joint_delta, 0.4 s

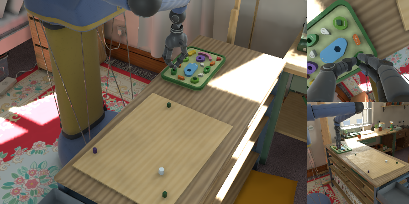R joints 95 11 -112 121 -70 -6 -43, 520 75 69, 0 0 -100, -48 -88 0, 2, tips 0 -14 176, 15 8 176, -15 13 178. Torso joints 789. Base. Camera 1455 -1329 1185, -47 62 -63, 79 61 1

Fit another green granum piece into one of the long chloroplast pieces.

R494498496496502494497498t500503499i500500500m500493497 B500500500
